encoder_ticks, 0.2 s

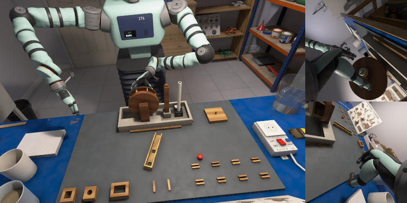R joints 96 83 -115 108 97 -20 12, 499 -300 150, 0 0 -100, 82 57 0, 21, tips 13 16 91, 14 62 91, 5 37 62. L joints 68 31 -111 129 -3 -108 59, 365 3 129, 97 9 -23, -9 100 -1, 81, tips 13 10 103, 18 -88 105, 3 -88 106. Torso joints 252. Base. Camera 1053 46 650, -75 0 -66, 7 100 -7
3142,2998,739,3271,3151,1817,2183,21,13,16,91,14,62,91,5,37,62,2820,2405,787,3519,2011,821,2722,81,13,10,103,18,-88,105,3,-88,106,252,0,0,2048

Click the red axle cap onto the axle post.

3142,2998,739,3271,3151,1817,2183,21,13,16,91,14,62,91,5,37,62,2818,2408,797,3527,2018,817,2721,80,13,9,104,18,-87,105,3,-88,105,252,0,0,2048
